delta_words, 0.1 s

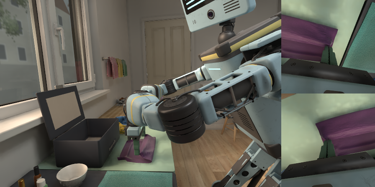R -3 348 886, 0 100 0, -15 0 -99, 2. L -34 347 684, 0 100 0, -17 0 -99, 2. Base. Camera 389, -1 14 99, 100 5 0

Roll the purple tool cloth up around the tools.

R left 1 down 5 tipaway 0 open 1 L left 2 down 5 tipaway 0 close 1
